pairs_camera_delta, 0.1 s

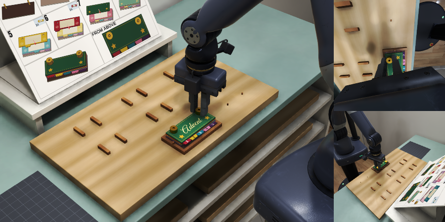R 77 -6 1219, 2 76 65, 84 34 -42, 17. Camera 843, -2 -77 -64

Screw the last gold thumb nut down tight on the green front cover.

position x=+0 y=+0 z=+1 rotation rx=+0.1 ry=+20.2 rz=+17.1 grip=-4
